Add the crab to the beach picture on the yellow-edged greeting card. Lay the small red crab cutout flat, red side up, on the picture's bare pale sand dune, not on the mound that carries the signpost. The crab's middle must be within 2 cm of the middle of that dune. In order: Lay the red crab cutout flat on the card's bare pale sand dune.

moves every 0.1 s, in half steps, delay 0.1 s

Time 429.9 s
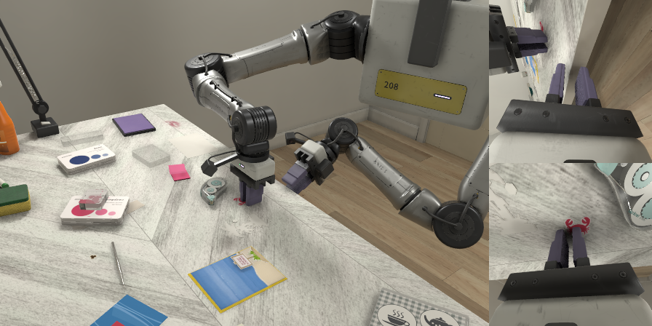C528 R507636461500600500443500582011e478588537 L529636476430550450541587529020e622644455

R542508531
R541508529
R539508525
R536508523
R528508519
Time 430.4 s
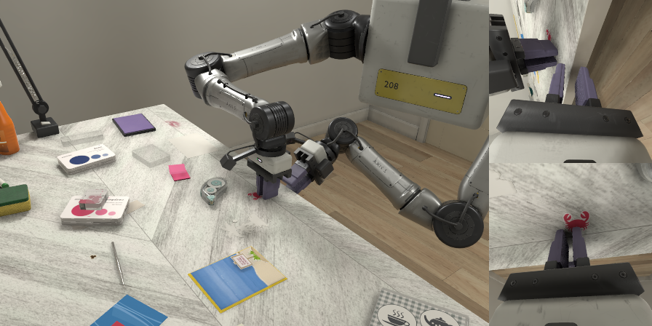C528 R518636468500600500443500582011e477589539 L529636476430550450541587529020e622644455

R522506517
R517506514
R513506510
hold
hold
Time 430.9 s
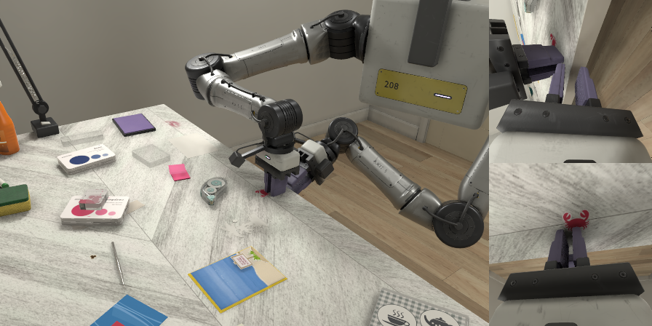C528 R521636471500600500443500582011e478589540 L529636476430550450541587529020e622644455

hold
R500490500
R492474497
R471466488
R452470480500502500500
R443488476
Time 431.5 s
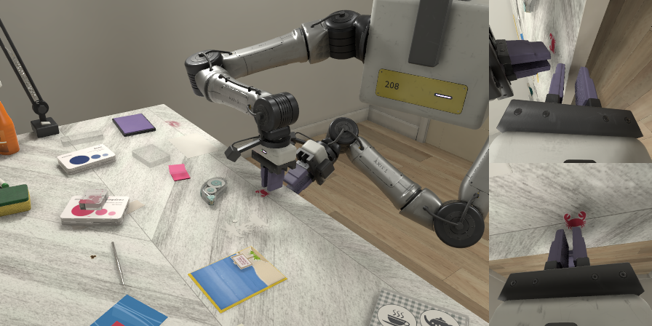C528 R515630469500600501443500582011e477586540 L529636476430550450541587529020e622644455

R446508475
R461522482
R476526489
R487524495499502502500
R494518498
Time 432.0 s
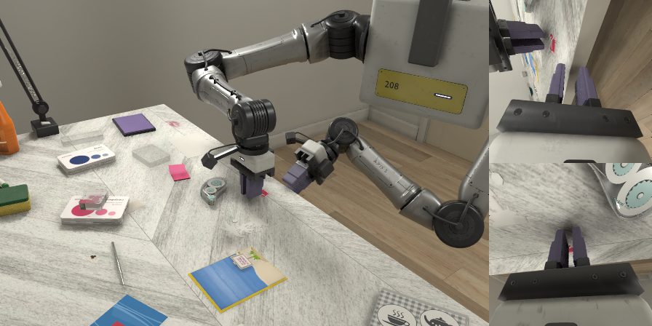C528 R506635464500600501444500583011e477587540 L529636476430550450541587529020e622644455

R498512499
R498510499
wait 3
L500500500
R502508501
R506508505 L499500502
